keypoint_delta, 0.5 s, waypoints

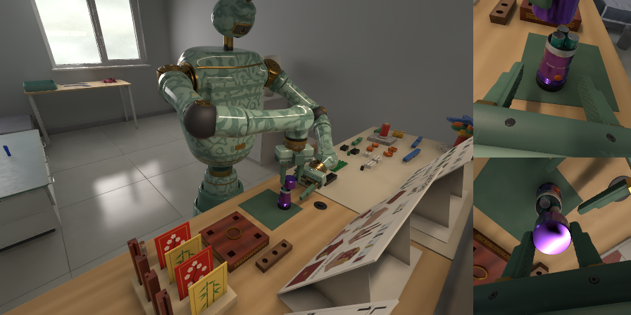R 183 402 642, 0 100 0, 98 0 18, 44. L 214 480 685, -74 36 -57, -61 1 79, 70. Base. Camera 533, 0 45 89, 100 -1 0

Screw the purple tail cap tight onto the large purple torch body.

R500500500510499501491499498 L466522478 B500500500
